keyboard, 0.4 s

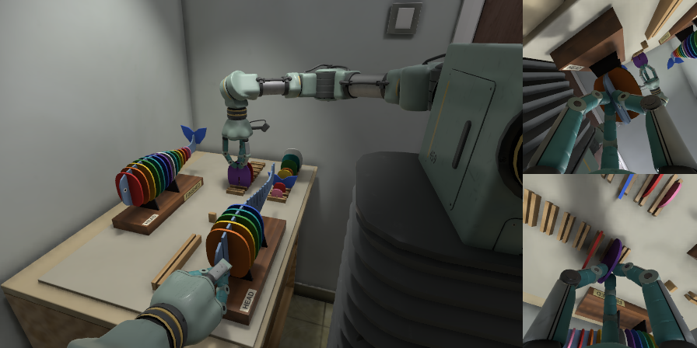R -71 366 840, 0 100 0, -29 0 -96, 7, tips 0 -12 147, 11 7 146, -8 5 147. L -65 357 351, 28 36 89, -95 1 30, 0, tips 0 12 145, 5 -2 145, -5 -2 145. Base. Camera 472, 1 43 90, 100 -1 0

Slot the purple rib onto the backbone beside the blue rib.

R> a1 r8 z13 thumb 0 23 -14 index -24 -15 -19 middle 22 -14 -20 L> z25
